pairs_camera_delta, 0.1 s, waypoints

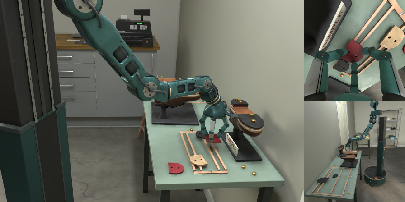R 255 144 1197, -3 92 38, -98 5 -20, 44, tips 0 -30 152, 26 15 153, -27 16 152. Base. Camera 657, 3 -92 -39

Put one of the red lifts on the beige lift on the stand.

position x=-14 y=-40 z=+3 rotation rx=+0.4 ry=+0.3 rz=+0.7 grip=-15 thumb thumb_x=+0 thumb_y=+8 thumb_z=-3 index index_x=-11 index_y=-6 index_z=-4 middle middle_x=+12 middle_y=-7 middle_z=-5 | base forward=+0 left=+0 turn_left=+0.0
